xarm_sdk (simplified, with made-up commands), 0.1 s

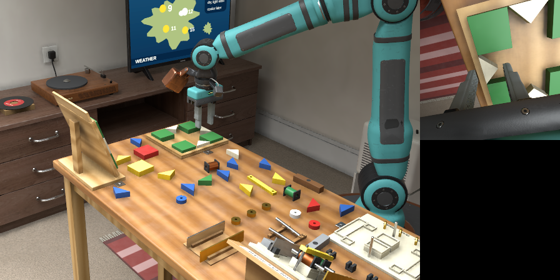R 489 -396 49, 0 0 -100, 99 13 0, 40. Base. Camera 1343 897 702, -51 -75 -42, -83 55 3
arm.set_servo_cartesian([489.3, -395.9, 49.3, 180.0, 0.0, 97.3])
arm.set_gripper_position(308)
base.move(0.0, 0.0, 0.0)

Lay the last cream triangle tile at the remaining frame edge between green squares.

arm.set_servo_cartesian([487.6, -349.5, 68.7, 180.0, -0.1, 97.8])
base.move(0.0, -0.1, 0.0)
